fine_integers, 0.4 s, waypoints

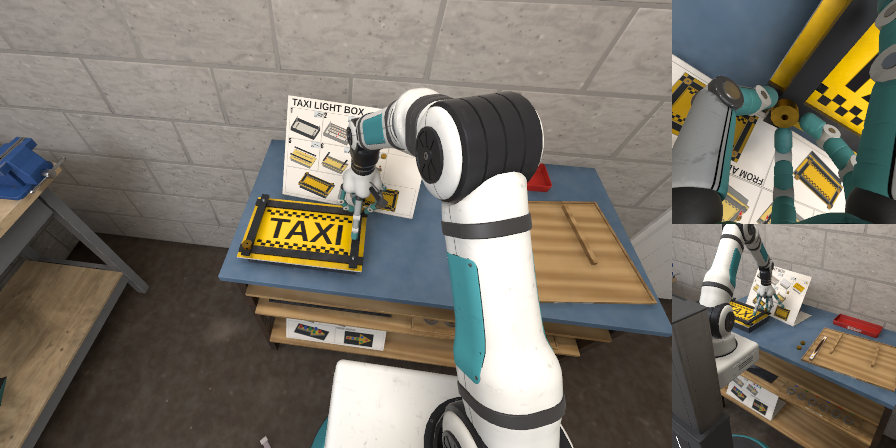R 610 213 89, 0 -1 -100, 34 94 0, 30, tips 0 -23 146, 99 -32 140, 14 19 146, -14 18 146, -96 -31 143. Base. Head 8 53. Camera 16 198 796, 59 8 -80, 14 -99 0
61007,21328,8869,5460,30908,-77,3010,0,-2268,14638,9863,-3177,14020,1363,1872,14582,-1422,1847,14638,-9605,-3133,14259,0,0,0,1396,9263

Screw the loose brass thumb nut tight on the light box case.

61017,21426,8800,5587,30899,-106,2313,0,-2003,14630,11319,-3665,12939,1082,1501,14665,-1116,1559,14636,-11295,-3689,12926,-7,1,5,1379,9261
